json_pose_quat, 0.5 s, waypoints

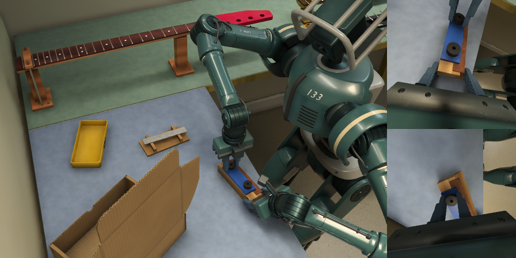R 362 46 59, 1 0 -100, -100 -3 -1, 24. L 329 161 22, 12 -73 -67, -97 -21 6, 58. Base. Camera 772 829 1116, -24 -66 -72, -94 35 -1
{"right": {"position": [0.362, 0.046, 0.059], "rotation": [0.001, -0.718, 0.696, -0.004], "gripper": 0.024}, "left": {"position": [0.329, 0.161, 0.022], "rotation": [0.276, 0.719, -0.563, 0.301], "gripper": 0.058}, "base": [0.000, 0.000, 0.000]}

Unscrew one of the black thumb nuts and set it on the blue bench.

{"right": {"position": [0.361, 0.047, 0.058], "rotation": [0.001, -0.976, 0.216, 0.001], "gripper": 0.021}, "left": {"position": [0.329, 0.161, 0.020], "rotation": [0.275, 0.719, -0.565, 0.299], "gripper": 0.055}, "base": [-0.001, 0.000, 0.000]}
